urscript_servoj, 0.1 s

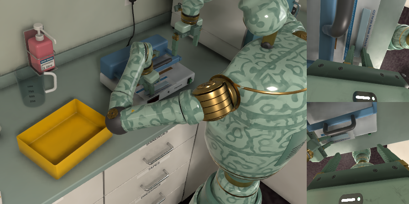R joints 124 17 -102 103 -94 98 -129, 404 -29 239, 0 0 -100, 0 -100 0, 110. L joints 59 37 -53 112 -147 120 113, 430 127 81, -1 -27 -96, -100 -1 2, 21. Torso joints 358. Camera -405 986 1054, 52 -55 -65, -68 -73 8
servoj([2.1660, 0.3016, -1.7805, 1.7902, -1.6454, 1.7140, -2.2601]) # right
rq_move(0) # right
servoj([1.0233, 0.6424, -0.9285, 1.9583, -2.5644, 2.1005, 1.9684]) # left
rq_move(205) # left
set_torso([0.358])

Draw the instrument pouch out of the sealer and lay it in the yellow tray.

servoj([1.0323, 0.6716, -0.9130, 1.9941, -2.5452, 2.1221, 1.9702]) # left
rq_move(211) # left
